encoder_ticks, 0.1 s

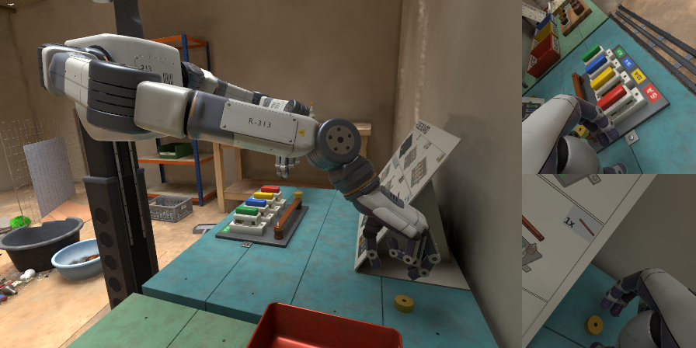R joints 77 26 -95 51 65 -44 39, 765 -227 869, -1 0 -100, 100 -2 -1, 39, tips 15 20 124, 24 74 125, 6 74 125, -10 40 66, -21 39 60. L joints 53 62 -68 110 100 -60 -53, 442 200 897, 0 0 -100, -2 100 0, 27, tips 15 -26 125, 23 -67 125, 6 -68 126, -10 -40 66, -21 -40 59. Torso joints 724. Base. Camera 734 -684 1138, -38 89 -25, 92 38 -5
2923,2343,972,2624,2786,1552,2489,39,15,20,124,24,74,125,6,74,125,-10,40,66,-21,39,60,2654,2756,1275,3296,3183,1368,1445,27,15,-26,125,23,-67,125,6,-68,126,-10,-40,66,-21,-40,59,724,0,0,2048

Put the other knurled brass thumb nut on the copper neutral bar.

2895,2289,987,2503,2807,1590,2437,39,15,19,124,24,74,125,6,74,125,-10,40,65,-21,39,60,2654,2757,1275,3297,3183,1369,1445,27,15,-26,125,23,-67,125,6,-68,126,-10,-40,65,-21,-40,59,724,0,0,2048
